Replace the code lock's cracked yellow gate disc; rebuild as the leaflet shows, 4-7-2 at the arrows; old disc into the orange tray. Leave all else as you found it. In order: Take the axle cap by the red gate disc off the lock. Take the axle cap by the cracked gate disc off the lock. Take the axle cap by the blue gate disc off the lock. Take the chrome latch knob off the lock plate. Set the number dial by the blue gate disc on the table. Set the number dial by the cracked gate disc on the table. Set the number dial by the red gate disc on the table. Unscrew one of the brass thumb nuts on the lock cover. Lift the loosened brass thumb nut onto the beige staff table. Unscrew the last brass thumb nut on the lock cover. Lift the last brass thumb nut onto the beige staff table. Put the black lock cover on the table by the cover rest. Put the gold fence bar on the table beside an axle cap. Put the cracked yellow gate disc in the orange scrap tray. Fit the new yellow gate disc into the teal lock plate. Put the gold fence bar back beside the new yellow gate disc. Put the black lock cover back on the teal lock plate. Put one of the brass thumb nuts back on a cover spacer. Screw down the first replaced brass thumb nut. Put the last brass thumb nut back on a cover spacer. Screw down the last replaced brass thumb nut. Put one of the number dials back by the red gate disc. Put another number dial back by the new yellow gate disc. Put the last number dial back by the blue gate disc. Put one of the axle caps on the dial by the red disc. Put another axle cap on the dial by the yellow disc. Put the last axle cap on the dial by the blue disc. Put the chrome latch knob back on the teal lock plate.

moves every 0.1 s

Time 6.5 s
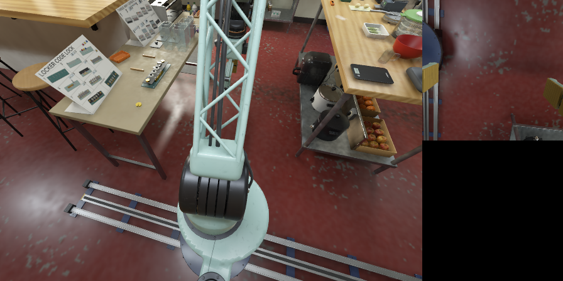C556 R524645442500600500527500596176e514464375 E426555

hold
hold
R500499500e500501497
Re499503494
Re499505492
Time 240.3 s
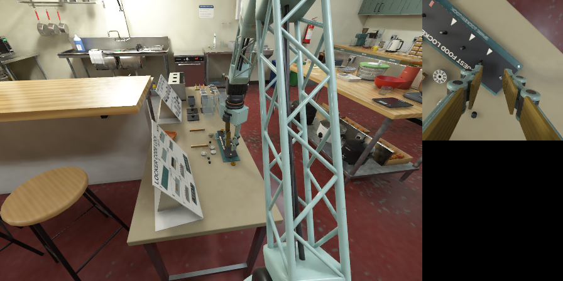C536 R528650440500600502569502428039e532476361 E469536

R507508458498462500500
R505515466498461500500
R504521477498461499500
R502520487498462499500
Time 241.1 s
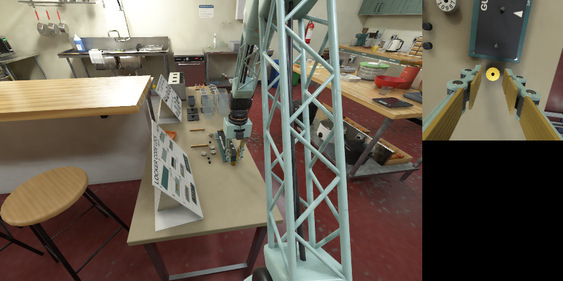C536 R530660424500600500599500515039e533475361 E469536

hold
R500509500
R500515500
R500514500
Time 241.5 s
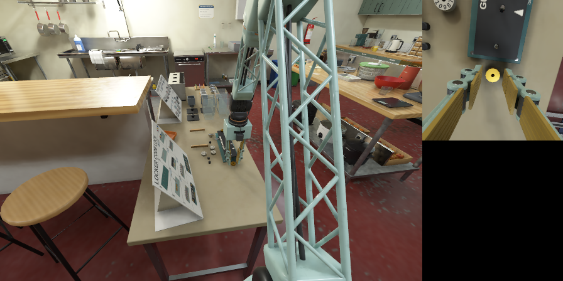C536 R530662424500600500599500514039e533477363 E469536

R500508499
hold
hold
hold
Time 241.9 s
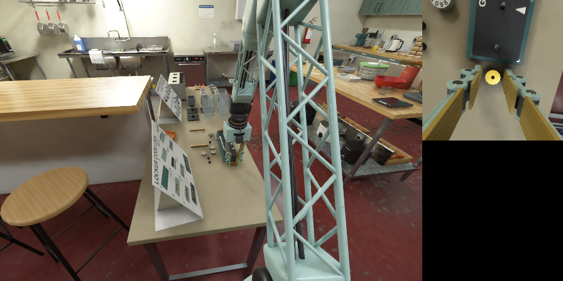C536 R530665424500600500599500514039e533478365 E469536

R500500501500500500461
hold
hold
hold
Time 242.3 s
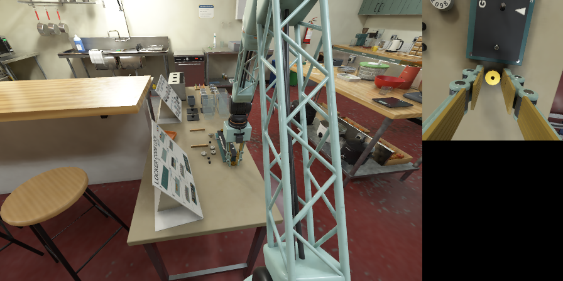C536 R530665424500600500599500514028e533479365 E469536

hold
hold
hold
hold
R500491500
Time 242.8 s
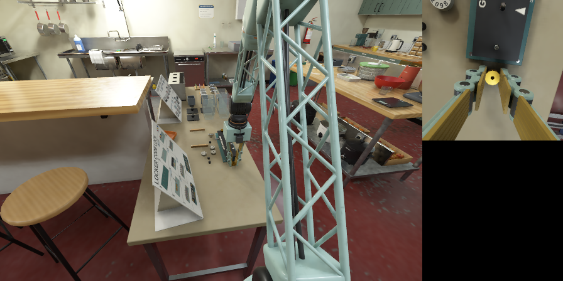C536 R530665424500600500599500514024e533479365 E469536

R500481501500496500500
R499473506500482500500
R497473514500468500500
R495481523499462500500
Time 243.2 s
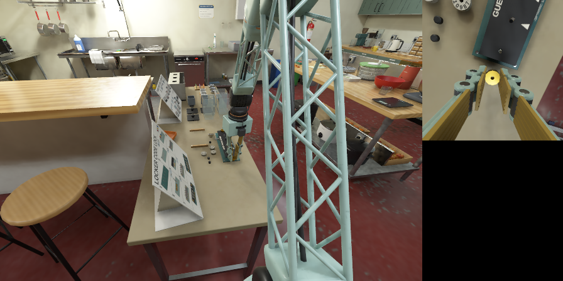C536 R530655427500600501592500539024e533474359 E469536

R495493528499461500500
R496503525500461500500
R497504517501464500500
R498503508502478500500
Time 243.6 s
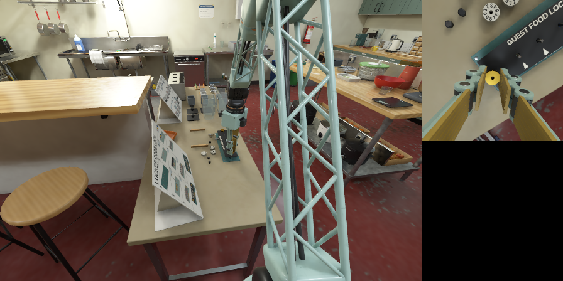C536 R528654437500600498555502584024e532478364 E469536

R499501502502493500500
hold
R500500500
hold
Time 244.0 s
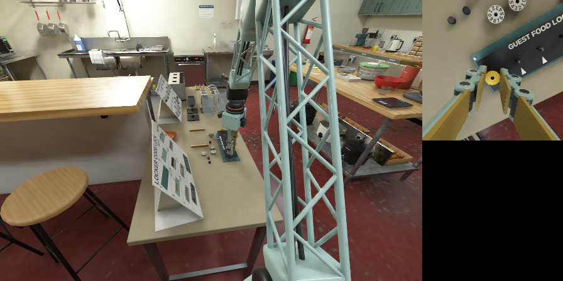C536 R528654437500600500549500587024e532477363 E469536

hold
R500501500
R500503500
R499505500
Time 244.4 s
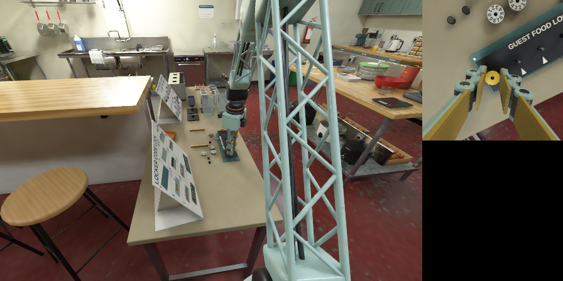C536 R528655437500600500549500587024e532478364 E469536

R499506500
R500505500
R500504500
R500502500
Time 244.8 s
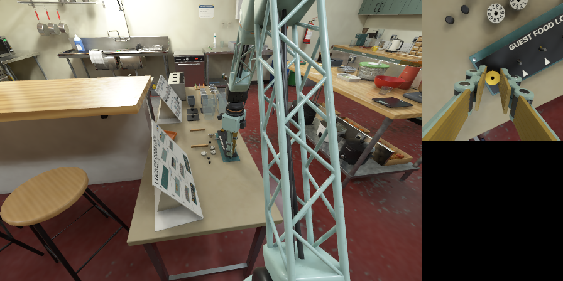C536 R528657437500600500549500587024e532479365 E469536

hold
hold
R500502500500516500500
R500502500500533500500
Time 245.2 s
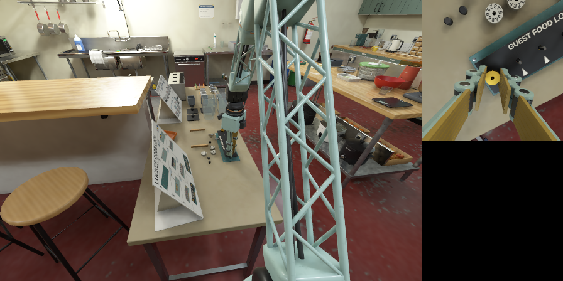C536 R528657437500600500557500582024e532479365 E469536

R500502500500539500500
R500502500500540500500
R500502500500540500500
R500502500500540500500
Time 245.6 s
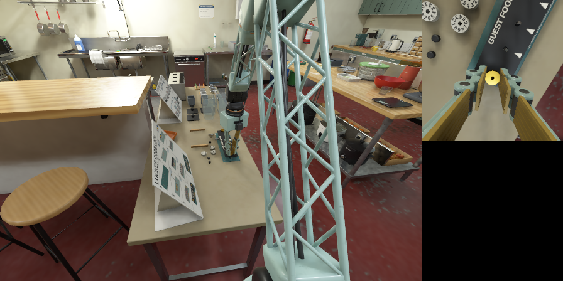C536 R528657437500600500594500535024e532479365 E469536

R499502499500540501500
R499502499500539500500
R499502499500539500500
R499502499500540501500
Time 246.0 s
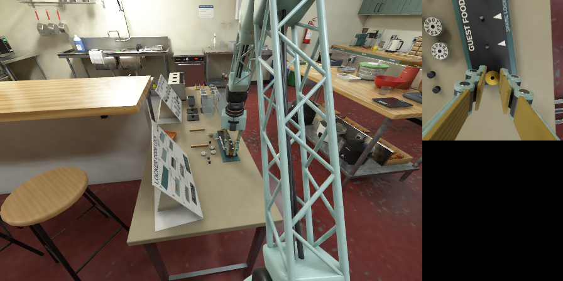C536 R528657437500600500597500476024e532479365 E469536

R499502499500540501500
R499502500500540501500
R499502500500540501500
R498501500500539501500
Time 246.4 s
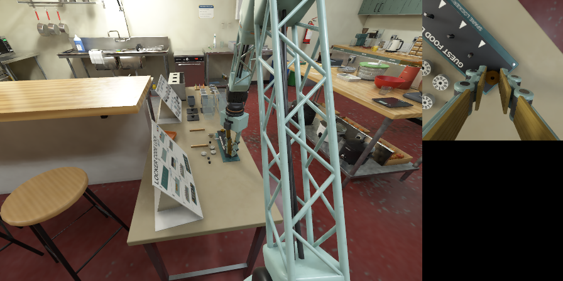C536 R528657437500600500566500424024e532479365 E469536

R498501500500539501500
R498501500500540501500
R498501500500540501500
R498501500500540501500
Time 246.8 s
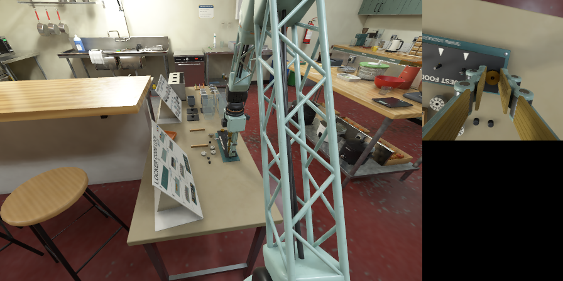C536 R528657437501600500511500401024e532479365 E469536

R498501500500540500500
R498501501501540500500
R498501501501539501500
R498501501501539501500
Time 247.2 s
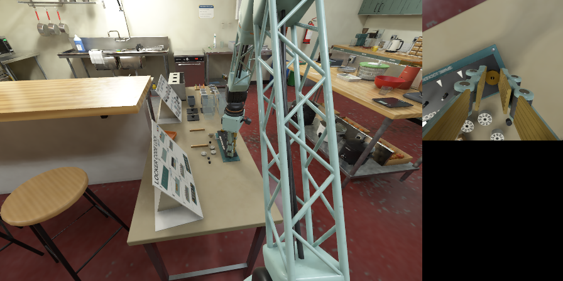C536 R528657437501600500453500412024e531479365 E469536

R498501501501540501500
R498501501501540501500
R498501501501540501500
R498501501500537500513
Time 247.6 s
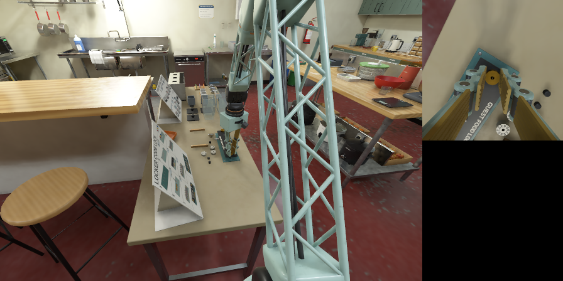C536 R528657437501600500415500448024e531479365 E469536

R499501502501522501500
R499501501501507501500
R499501500
R499501500500497500500
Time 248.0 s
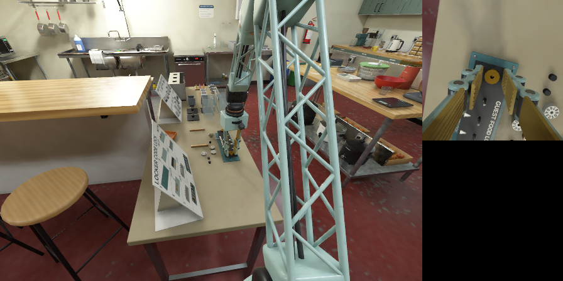C536 R528657437500600500404500473037e532479366 E469536

R500500500500483500500
R500500500500469500500
R500500500500462500500
R500500500500461500500
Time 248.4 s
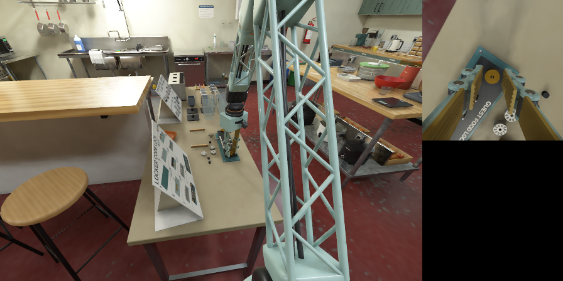C536 R528657437500600500422500438037e531479366 E469536

R500500500500461500500
R500500500500461500500
R500500500500461500500
R500500500500461500500
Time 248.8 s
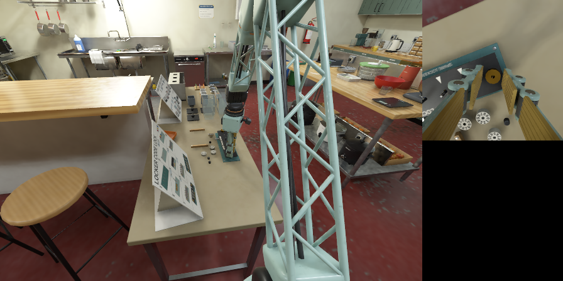C536 R528657437500600500471500404037e531479366 E469536

R500500500500461500500
R500500500500461500500
R500500500500461500500
R500500500500461500500
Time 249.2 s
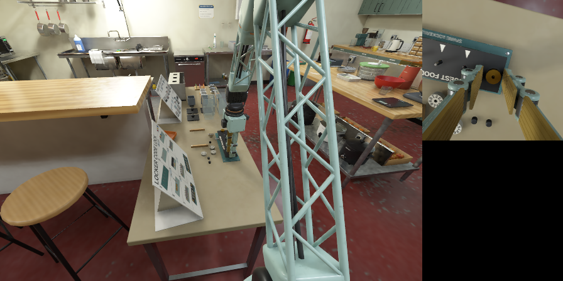C536 R528657437500600500531500405037e531479365 E469536

R500500500500461500500
R500500500500461500500
R500500500500461500500
R500500500500461500500
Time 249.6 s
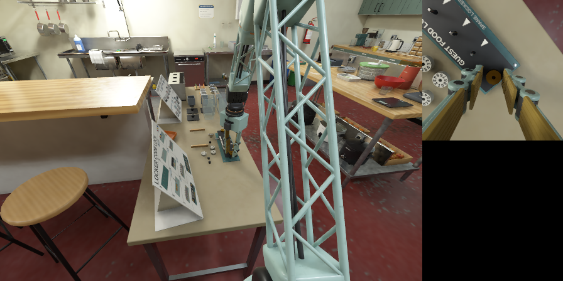C536 R528657437500600500579500439037e532479365 E469536

R500500500500461500500
R500500500500461500500
R500500500500461500500
R501500500500461500500
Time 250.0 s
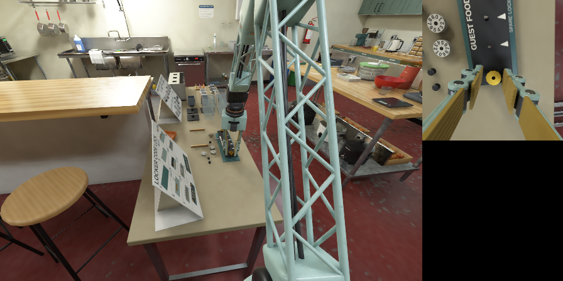C536 R528657437500600500600500495037e532479365 E469536

R501500500500462500500
R500500500500462500500
R500500500500461499500
R500500500500461499500
